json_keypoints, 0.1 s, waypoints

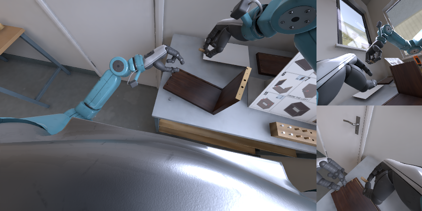R 491 -85 981, -14 36 -92, 99 10 -11, 0, tips 17 36 107, 19 53 108, 7 45 64. L 457 -6 936, 9 -88 -47, -54 36 -76, 7, tips 15 -31 124, 15 -62 125, 6 -44 74. Base. Head 12 69. Camera 153 12 1264, 35 7 -93, 21 -98 0
{"right": {"points": [507.9, -128.8, 1092.0, 481.4, -86.1, 982.6, 501.2, -84.1, 980.4], "thumb": [17.3, 35.6, 106.5], "index": [18.8, 53.2, 108.3], "middle": [6.8, 44.7, 64.1]}, "left": {"points": [447.1, 99.1, 992.2, 450.2, -1.5, 925.4, 464.8, -11.2, 946.1], "thumb": [15.2, -30.8, 124.1], "index": [15.2, -62.4, 125.4], "middle": [6.4, -43.5, 74.3]}, "base": [0.0, 0.0, 0.000], "head": [0.207, 1.200]}

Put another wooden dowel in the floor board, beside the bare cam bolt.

{"right": {"points": [477.9, -121.6, 1025.4, 459.4, -59.7, 923.7, 480.1, -57.8, 923.3], "thumb": [18.0, 39.4, 104.8], "index": [19.9, 50.1, 106.2], "middle": [6.8, 44.8, 64.9]}, "left": {"points": [447.4, 98.6, 993.1, 450.1, -1.4, 925.4, 464.8, -11.2, 946.0], "thumb": [14.7, -30.4, 124.6], "index": [15.0, -63.1, 125.5], "middle": [6.4, -43.4, 75.1]}, "base": [-0.3, -0.2, 0.000], "head": [0.194, 1.192]}
